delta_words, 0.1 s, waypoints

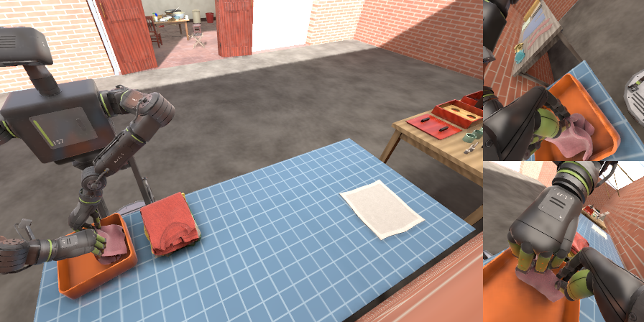R -488 721 352, 8 98 19, 82 -17 55, 1, tips 16 35 124, 22 52 126, 3 52 126, -13 47 122, -28 49 110. L -532 720 424, 14 99 -2, 82 -11 56, 1, tips 12 -37 125, 20 -52 126, 5 -53 126, -13 -49 122, -28 -49 109. Base. Camera 1607, 0 68 74, 100 0 0

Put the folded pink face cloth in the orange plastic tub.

R left 8 down 7 near 5 tipaway 0 close 1t503532485i497479490m501490495r500501500l500500500 L left 7 down 6 near 4 tipaway 0 close 1t507467484i499517492m500511495r501502499l500499500 B500501500
